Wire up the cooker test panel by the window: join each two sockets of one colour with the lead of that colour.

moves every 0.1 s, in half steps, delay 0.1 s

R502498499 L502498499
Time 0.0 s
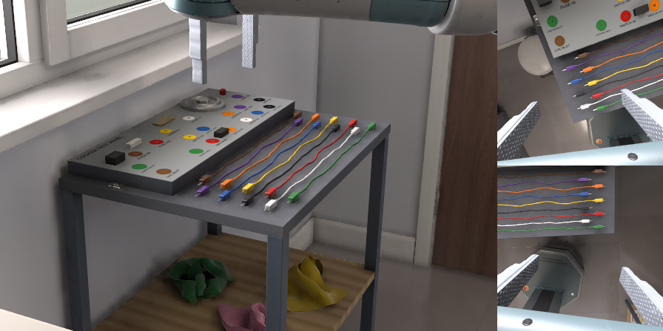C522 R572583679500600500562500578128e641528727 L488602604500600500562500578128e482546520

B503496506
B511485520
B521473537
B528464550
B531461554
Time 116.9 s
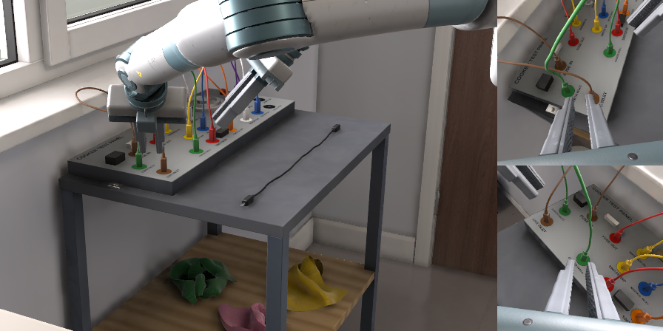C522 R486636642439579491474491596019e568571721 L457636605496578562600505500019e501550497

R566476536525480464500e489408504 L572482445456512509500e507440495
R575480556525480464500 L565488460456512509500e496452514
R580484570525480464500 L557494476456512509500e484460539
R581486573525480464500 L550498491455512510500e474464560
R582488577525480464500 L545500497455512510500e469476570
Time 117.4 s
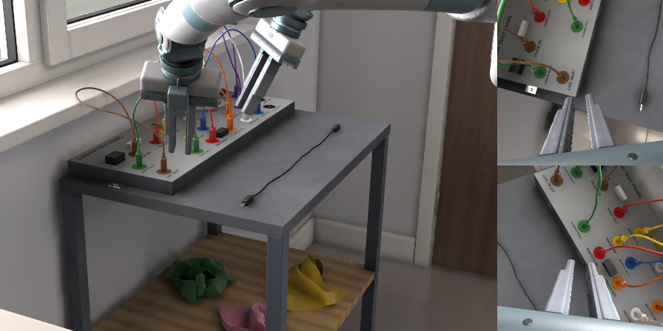C522 R500632652461592500457482589019e568555724 L469634597495593536599510489019e501538499

R581490575525480464500 L544504499456512509500e469482574
R581494573525480464500 L545504501458510508500e469480581
R578502572527482463500 L545504501458510508500
R578510570527482463500 L545504501456510509500
R576514571527482463500 L544504499456512509500
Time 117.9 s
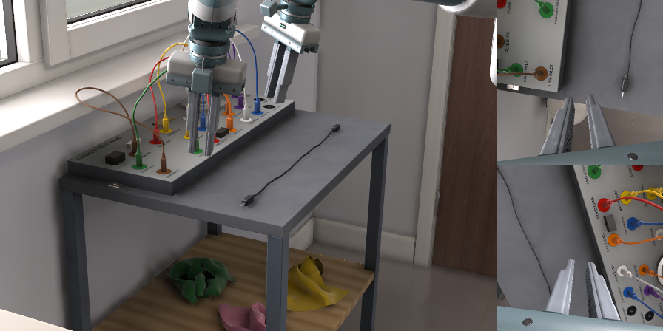C522 R516632667485598514441480578019e570546727 L478636597490599507597511478019e495533515

R576518571525480464500 L546506499456512509500
R576518571525480464500 L545506497456512509500e478498607
R576518571526480465500 L545506497457512511500e481510608
R576518571526480465500 L545506497456512509500
R576520571528480465500 L545508497456512509500
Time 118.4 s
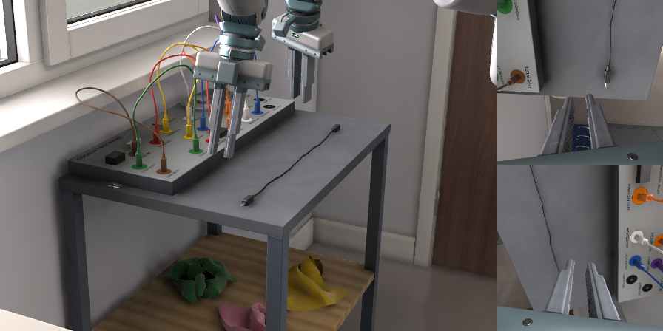C522 R531636681506595531426484565019e571544728 L487637597483596478594509467019e491532537

R574522567527480463500 L545512495456510509500
R572528560527480463500e483512483 L542518494459510510500
R567532551525482464500 L538526493459510510500e500550614
R559536541526482465500 L533534493459512510500e502568603
R549534530523484469500 L530536494463510509500e505568592
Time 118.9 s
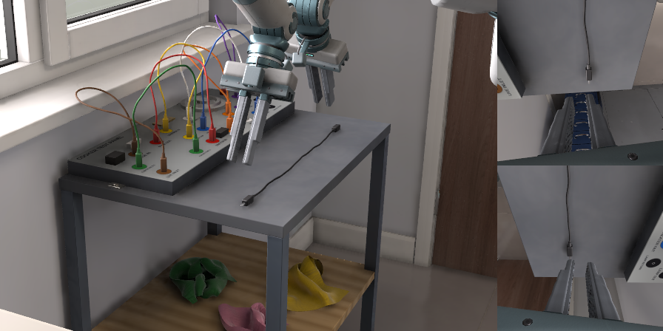C522 R545642694524583550414494551019e568547725 L495642595474584452591504458019e490538561

R537530521519486476500 L521532495472508505500e510552577
R526518514512490485500 L516518497482504504500e507530550
hold
R507502502503498497500
hold
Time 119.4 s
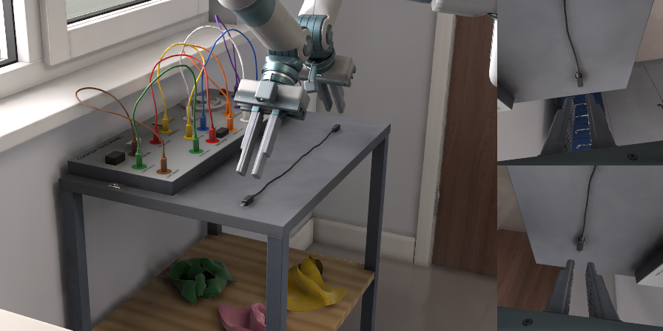C522 R550646697529576559411500545019e565551721 L498646595470576442589501454019e491544571

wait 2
R502498499
hold
L502500499
L501500497
hold
